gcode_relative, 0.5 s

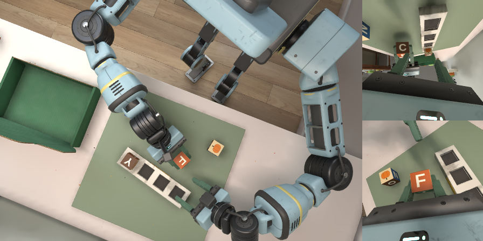R 519 176 910, 8 70 -71, 99 -11 0, 41. L 574 248 979, 15 -75 -65, 95 -7 30, 66. Base. Camera 496 155 1839, -8 -7 -99, -65 76 0

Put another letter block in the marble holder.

T1 G91 G1 X0.0 Y0.0 Z0.0 A0.0 B0.0 C0.0 S31.2
T2 G91 G1 X42.3 Y6.1 Z-19.9 A1.6 B15.2 C16.9 S65.7
